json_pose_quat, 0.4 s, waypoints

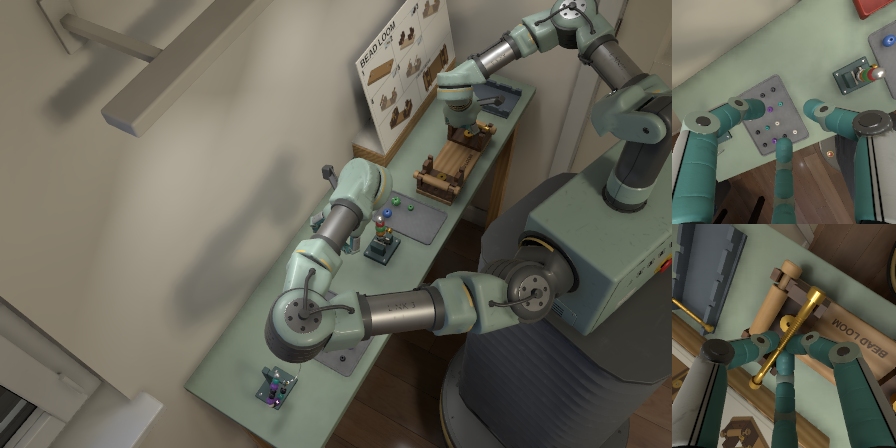R 533 -190 100, 13 -38 -91, -30 86 -41, 6, tips 0 -13 146, 7 6 144, -7 6 144. L 405 325 261, 35 11 -93, 34 -94 2, 42, tips 0 29 147, 25 -14 147, -25 -14 146. Base. Camera -197 658 1309, 49 -27 -83, -62 -78 -11
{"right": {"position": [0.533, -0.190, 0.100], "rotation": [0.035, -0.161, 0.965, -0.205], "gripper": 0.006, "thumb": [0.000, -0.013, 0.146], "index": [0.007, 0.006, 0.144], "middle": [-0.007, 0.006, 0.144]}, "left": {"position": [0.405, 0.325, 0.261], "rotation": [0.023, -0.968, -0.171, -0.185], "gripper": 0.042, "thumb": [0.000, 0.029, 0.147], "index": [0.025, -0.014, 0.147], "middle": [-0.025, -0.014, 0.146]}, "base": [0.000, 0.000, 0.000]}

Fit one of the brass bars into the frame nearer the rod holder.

{"right": {"position": [0.533, -0.191, 0.077], "rotation": [0.040, -0.163, 0.964, -0.205], "gripper": 0.000, "thumb": [0.000, -0.008, 0.143], "index": [0.004, 0.002, 0.142], "middle": [-0.004, 0.002, 0.142]}, "left": {"middle": [-0.025, -0.014, 0.147]}}
